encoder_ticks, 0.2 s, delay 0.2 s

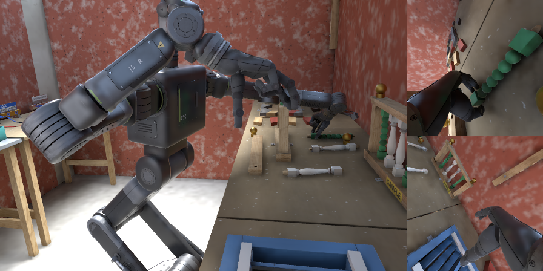R joints 86 78 -46 115 93 -73 -7, 451 -326 1136, 34 -7 -94, 73 65 21, 96, tips 15 -12 123, 23 106 124, 6 106 125, -10 40 66, -22 39 60. L joints 71 50 -65 37 37 -105 79, 426 640 820, -43 -12 -89, 27 -96 0, 42, tips 15 -18 124, 24 -75 125, 6 -75 126, -10 -40 66, -22 -39 59. Torso joints 253. Base. Camera 621 -914 1267, -45 85 -27, 89 45 -6
3024,2936,1529,3354,3104,1219,1972,96,15,-12,123,23,106,124,6,106,125,-10,40,66,-22,39,60,2853,2616,1309,2470,2473,851,2946,42,15,-18,124,24,-75,125,6,-75,126,-10,-40,66,-22,-39,59,253,0,0,2048

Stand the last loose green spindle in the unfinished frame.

3024,2936,1529,3354,3104,1219,1972,96,15,-12,123,23,106,124,5,106,125,-10,41,67,-21,40,61,2853,2616,1309,2470,2473,850,2946,18,15,-30,124,23,-63,125,6,-62,125,-10,-41,66,-21,-39,59,253,0,0,2048
